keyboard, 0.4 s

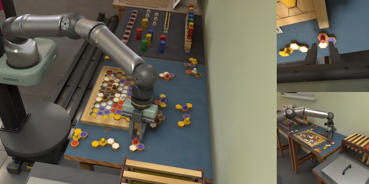R 38 725 592, -7 97 -23, 96 0 -27, 26. Base. Camera 779, 4 67 74, 100 -6 0

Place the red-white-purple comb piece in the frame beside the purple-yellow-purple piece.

> f6
